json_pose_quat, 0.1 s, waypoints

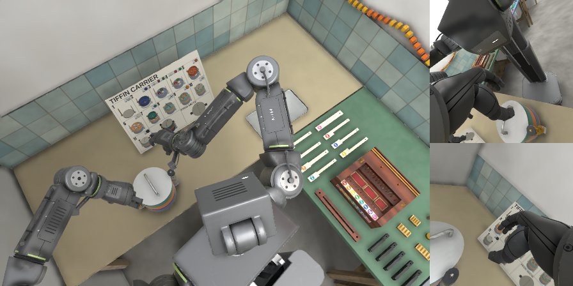R 454 -60 1067, 15 15 -98, 97 14 17, 48, tips 12 9 104, 20 69 105, 5 70 105, -8 34 55, -18 33 50. L 364 141 1131, 0 0 -100, 81 59 0, 48, tips 12 -9 104, 20 -70 105, 6 -70 105, -9 -34 56, -18 -33 50. Base. Camera 58 63 2026, 26 -26 -93, -71 -71 0
{"right": {"position": [0.454, -0.060, 1.067], "rotation": [0.008, 0.646, 0.756, 0.109], "gripper": 0.048, "thumb": [0.012, 0.009, 0.104], "index": [0.020, 0.069, 0.105], "middle": [0.005, 0.070, 0.105], "ring": [-0.008, 0.034, 0.055], "little": [-0.018, 0.033, 0.050]}, "left": {"position": [0.364, 0.141, 1.131], "rotation": [0.000, -0.454, -0.891, 0.001], "gripper": 0.048, "thumb": [0.012, -0.009, 0.104], "index": [0.020, -0.070, 0.105], "middle": [0.006, -0.070, 0.105], "ring": [-0.009, -0.034, 0.056], "little": [-0.018, -0.033, 0.050]}, "base": [0.000, 0.000, 0.000]}

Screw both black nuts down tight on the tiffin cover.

{"done": true}
